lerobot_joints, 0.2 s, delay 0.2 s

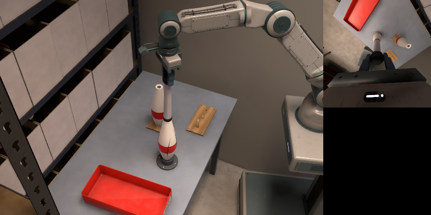R joints 0 37 18 60 -11 85 -16, 656 104 498, 0 0 -100, 53 -85 0, 37. Torso joints 561. Base. Camera 531 1066 1325, 11 -70 -71, -99 -15 -1
{"j1.pos": -0.2, "j2.pos": 36.8, "j3.pos": 18.5, "j4.pos": 59.6, "j5.pos": -10.8, "j6.pos": 85.1, "j7.pos": -16.0, "grip.pos": 34, "t1.pos": 561.0, "forward.pos": 0.0, "left.pos": 0.0, "turn_left.pos": 0.0}

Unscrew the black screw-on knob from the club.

{"j1.pos": 4.6, "j2.pos": 38.4, "j3.pos": 28.2, "j4.pos": 59.6, "j5.pos": -17.1, "j6.pos": 85.7, "j7.pos": -64.7, "grip.pos": 25, "t1.pos": 560.7, "forward.pos": 0.1, "left.pos": 0.0, "turn_left.pos": 0.0}
